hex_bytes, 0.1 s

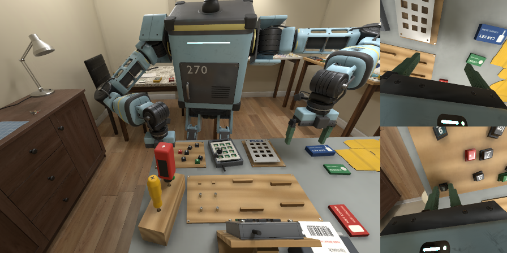R -124 489 533, 1 100 -1, 100 -1 0, 23. L 400 383 495, -1 100 -1, 100 1 0, 110. Base. Camera 510, -1 53 85, 100 3 0

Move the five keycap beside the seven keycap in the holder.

800800800800800800E34800800800800800800000800800800
